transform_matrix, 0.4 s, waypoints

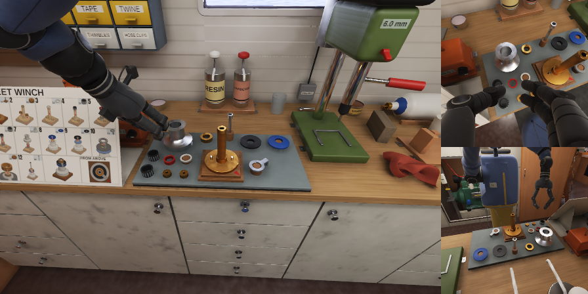R 569 271 186, 48 -15 -87, -29 -96 0, 28, tips 0 -29 175, 15 22 177, -15 22 177. Camera 139 12 498, 77 11 -63, 14 -99 0
matrix: 0.829 -0.294 0.476 0.569 -0.255 -0.956 -0.147 0.271 0.498 0.001 -0.867 0.186; gripper: 0.028; thumb: 0.000 -0.029 0.175; index: 0.015 0.022 0.177; middle: -0.015 0.022 0.177

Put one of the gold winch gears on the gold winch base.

matrix: 0.796 -0.578 0.180 0.563 -0.561 -0.816 -0.139 0.259 0.227 0.009 -0.974 0.118; gripper: 0.033; thumb: 0.000 -0.029 0.176; index: 0.015 0.027 0.178; middle: -0.015 0.027 0.178
